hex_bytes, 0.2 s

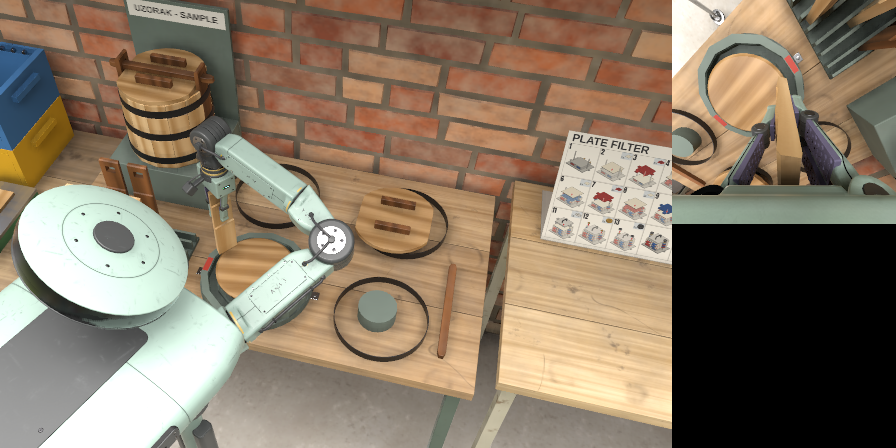R -248 1202 1090, -1 100 0, -64 -1 77, 14. Base. Camera 1423, 2 75 66, 100 -3 0

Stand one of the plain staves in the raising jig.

6966387FF7FC80948DFFF800800800
